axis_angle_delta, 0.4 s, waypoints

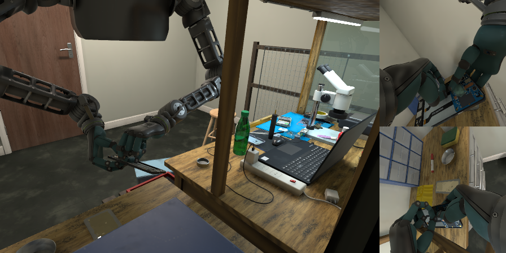R 363 -125 169, 70 69 -21, 40 -62 -68, 0, tips 20 42 123, 21 56 126, 4 52 125, -11 47 119. L 402 -129 179, 35 -53 -77, -37 68 -63, 0, tips 18 -40 106, 20 -52 108, 7 -44 64, -10 -41 57. Base. Camera 937 -266 516, -79 48 -39, 51 86 4

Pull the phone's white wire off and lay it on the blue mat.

right position: 0.0 0.0 0.0; thumb: -0.8 3.6 -2.2; index: -0.2 -2.9 -1.7; middle: 0.1 -1.1 -0.6; ring: 0.0 -0.5 -0.3
left position: -0.2 0.2 0.5; rotation: 0.17 -0.86 0.47 3.8; gripper: 0.1; thumb: 0.2 -1.2 -0.7; index: 0.1 1.0 -0.6; middle: 0.0 -0.2 -0.2; ring: 0.0 -0.1 -0.1
